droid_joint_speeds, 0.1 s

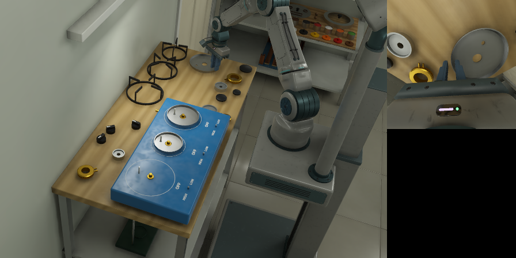R joints 49 44 6 94 -6 43 -94, 453 -393 32, 0 0 -100, 81 -59 0, 17. Torso joints 538. Base. Camera 143 1412 1246, 15 -74 -66, -95 -29 11

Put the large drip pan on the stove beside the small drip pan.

[-0.01, 0.08, -0.01, -0.01, -0.01, -0.07, 0.01, 0.85, 0.000, 0.000, 0.000, 0.00]
